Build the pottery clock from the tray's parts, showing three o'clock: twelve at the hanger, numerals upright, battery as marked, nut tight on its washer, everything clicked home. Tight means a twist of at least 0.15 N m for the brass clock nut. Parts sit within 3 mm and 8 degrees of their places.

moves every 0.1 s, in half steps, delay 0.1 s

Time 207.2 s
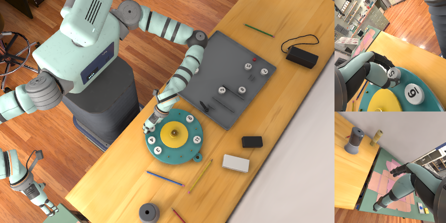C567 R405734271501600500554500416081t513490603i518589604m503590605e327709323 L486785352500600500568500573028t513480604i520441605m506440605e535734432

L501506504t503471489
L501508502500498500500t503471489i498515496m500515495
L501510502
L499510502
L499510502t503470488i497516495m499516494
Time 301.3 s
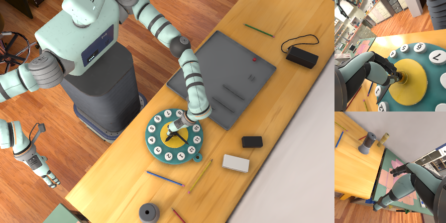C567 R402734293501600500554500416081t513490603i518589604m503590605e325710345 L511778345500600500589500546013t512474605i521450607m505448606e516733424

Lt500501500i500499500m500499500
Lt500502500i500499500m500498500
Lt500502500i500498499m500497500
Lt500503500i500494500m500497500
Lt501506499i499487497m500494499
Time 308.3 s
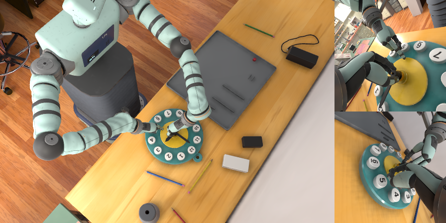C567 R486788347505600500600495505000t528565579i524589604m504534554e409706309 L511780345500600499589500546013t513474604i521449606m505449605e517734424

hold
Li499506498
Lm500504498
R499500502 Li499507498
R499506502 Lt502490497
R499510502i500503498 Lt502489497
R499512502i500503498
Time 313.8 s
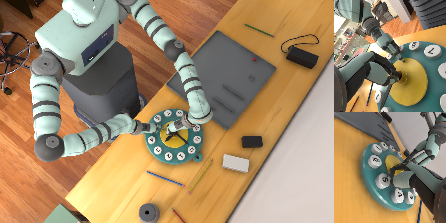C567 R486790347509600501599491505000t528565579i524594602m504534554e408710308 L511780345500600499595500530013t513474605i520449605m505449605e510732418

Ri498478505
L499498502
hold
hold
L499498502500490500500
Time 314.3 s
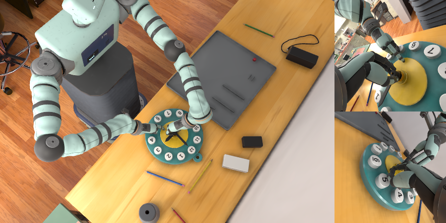C567 R486790347509600501599491505000t528565579i524594602m504534554e408710308 L511780345500600500595500530013t512474604i520449605m506449605e510732418

L499498502500482500500t503491498i499505499
Ri498478504 L499500504500486500500
hold
Ri498478504 L499500502
Ri497476504
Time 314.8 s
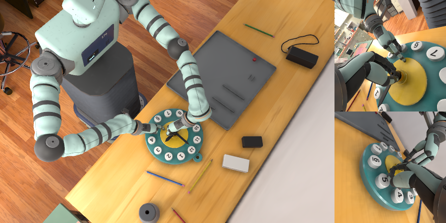C567 R486790347509600501599491505000t528565579i525593602m504534554e408710308 L511780345501600500592500539013t512474605i520449606m506449605e514733421

hold
hold
R492508500497500513500 Lt501496499i500503499m500502499
R488500501497500518500 Lt500501500i500501500m500501500
R490492501496500516500i497477504 Li500499500m500499500
R494486502i498478503 Lt500501500i500498500m500498500
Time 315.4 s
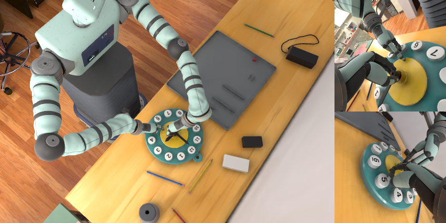C567 R485788347504600500600496505000t528565579i523583604m504534554e409706309 L511780345500600500592500539015t512476605i520448606m506449605e514733421

R496470501i498482501 Lt500502500i500497500m500497500
R494448500499502504500i501508499 Lt500503500i500497500m500496500
R476440490499506502500i502519498 Lt501505500i499494500m500494500
R458438476498510501500i502520497 L497494505t501503500m500496500
R435438460500518500500i501513497 L497480503
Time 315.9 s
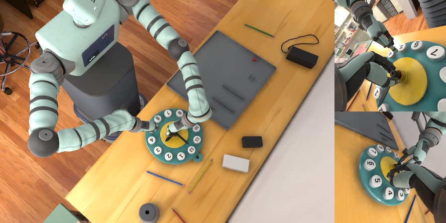C567 R482778344501600499600499502000t528565580i523583605m504534554e401696310 L511780345500600500592500539024t512479605i520443606m506443605e514733421

R417436446501524502500i501506498 L499466504t500499500i500500499m500501500
R406436439501530502500 L505464511500498500500m500501500
R402436438501536502500 L514470521500492500500
R402436438501542502500 L537482544498484501500
R402436438499546502500 L559492564499474502500
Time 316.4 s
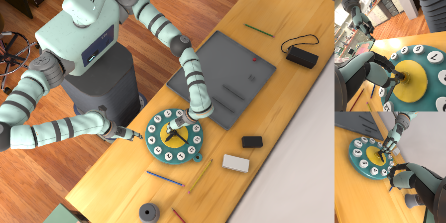C567 R458761329502600500597498474000t528565580i524592602m504534554e364692315 L514773348501600500590499543024t513479605i520442605m506443605e521731428

R402434438499548504500 L578498580501464502500e560508595
R402434438499548504500 L589498589501454502500e556504611
R399434437499546504500e418546550 L593500595500446500500e547504618
R399434437497546505500e436544547 L591498595500444500500
R399438435497542505500e452536543 L590498593501442502500
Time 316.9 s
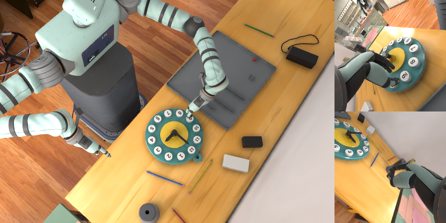C567 R431743311500600499577500436000t528565580i524592602m504534554e336705330 L537773370501600499565500576024t513479605i520442605m506443605e535732460

R401442436499536504500e461524540 L592500593501440502500
R409456440499528504500e470514535 L592500593500440500500
R422472449497522505500e476504532 L592498593500442500500
R442484464497516505500e486492523 L592498593500442500500
R463492479499510504500e490488515 L592498593500440500500
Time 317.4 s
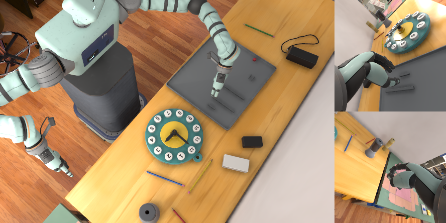C567 R406732295497600499556501417000t528565580i524592602m504534554e327709340 L565773398500600499508501600024t513479605i520442605m506443605e536729486

R482496488499506502500e497492505 L592498593500440500500
L590498591500440500500
L592498591500440500500
L592498591500442500500
L590498593502442499500
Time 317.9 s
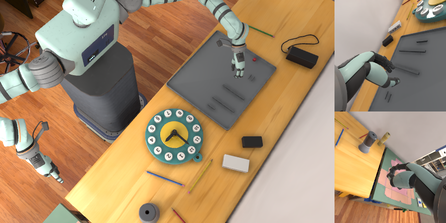C567 R404732294496600499554501416000t528565580i524592602m504534554e327708341 L588773421500600499458501591024t513479605i520442605m506443605e533724500

L590500593502442499500
L589510589500448500500
L586524584499456498500
L569544570501468498500
L549556551502478499500
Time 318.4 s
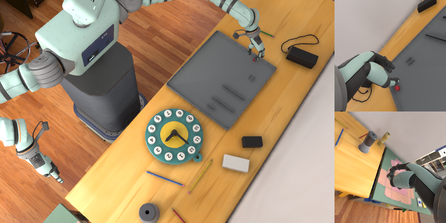C567 R404732294496600499554501416000t528565580i524592602m504534554e327708341 L613777445500600499421501561024t513479605i520442605m506443605e533726498

L528548527502488499500
L509534510
L498516501501498498500
hold
hold
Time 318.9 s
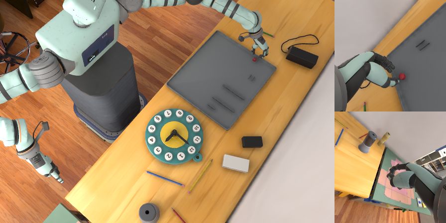C567 R404732294496600499554501416000t528565580i524592602m504534554e327708341 L618787451500600500416500554024t513479605i520442605m506443605e534731495

hold
hold
hold
L498496499
R496498501 L497496497
hold
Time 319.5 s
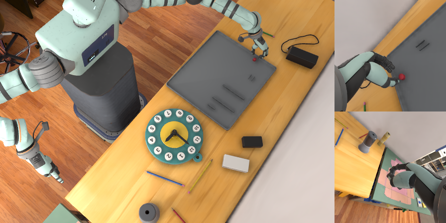C567 R404732294496600499554501416000t528565580i524592602m504534554e327708342 L618787450500600500416500554024t513479605i520442605m506443605e534731495

hold
hold
L498504501500502500500
L498512499
L498522499
L498528501
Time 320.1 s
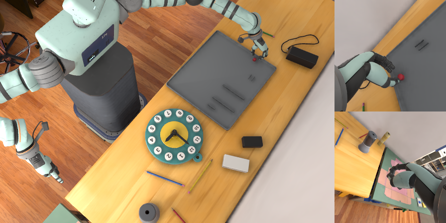C567 R404732294496600499554501416000t528565580i524592602m504534554e327708342 L618789450500600500416500555024t513479605i520442605m506443605e534733493

L497524503
L496516501t500496500i500502500m500503500e503504487
L498508501t500494500i500504500m500505500e503502487
L498502501m500505500
Lt500495500i500504500m500505500
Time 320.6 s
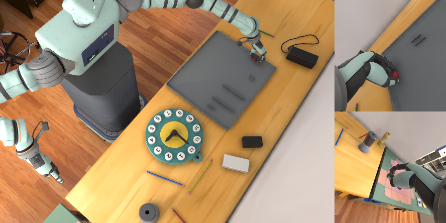C567 R404732294496600499554501416000t528565580i524592602m504534554e327708342 L618795450500600500416500555017t513475605i520445605m506446605e534734492

L498498501t500495500i500504500m500506500
Lt500500499m500501500
Lt500500499i500504500
Li500504500
Lt500497499i500499500m499503499
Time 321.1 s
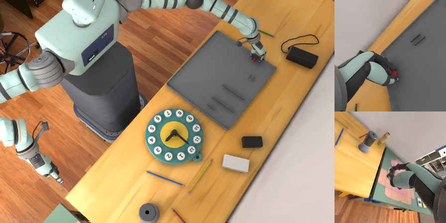C567 R404732294496600499554501416000t528565580i524592602m504534554e327708342 L618795450500600500416500555013t513475605i520449605m506448606e534734492

Lt501492498i500500499m499505498
Lt501490498i500502499
L497496503
Lt500493498
Li499504499
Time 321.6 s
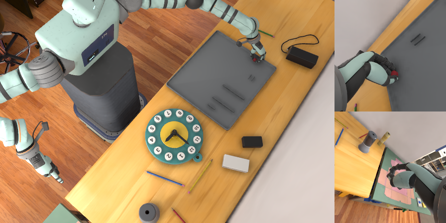C567 R404732294496600499554501416000t528565580i524592602m504534554e327708342 L618795450500600500416500555011t513472604i520449605m505449605e534734492

Lm500505498
hold
hold
L498480501
L496460499t500492498
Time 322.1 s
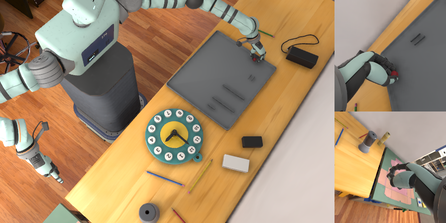C567 R404732294496600499554501416000t528565580i524592602m504534554e327708342 L618794450500600500416500555011t513473604i520450605m505450605e534734492

L482436488500502500500t500491498
L467416472500506500500
L444414449500510500500
R498498501 L424426430501512502500t500490497i499504498m500506498
L412452416501516502500i499505498
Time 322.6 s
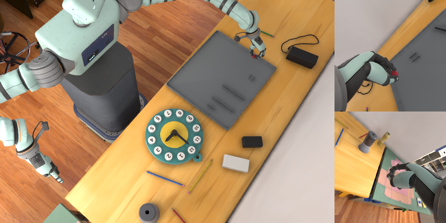C567 R404732294496600499554501416000t528565580i524592602m504534554e327708342 L607775439501600500420500560010t513473605i520450605m505450605e533722501

L407478412498520501500e502482499
L404492408499524502500i499504499
L404496410499528502500
L404498410499532502500
L402498409500536500500
